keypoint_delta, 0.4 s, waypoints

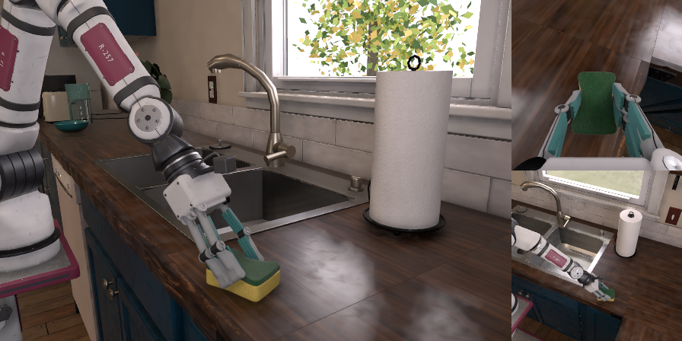R -27 270 534, 52 78 -35, -55 -1 -83, 50. Camera 1228, -1 24 97, 100 2 0

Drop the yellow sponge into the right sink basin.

R501495501498501498504501505
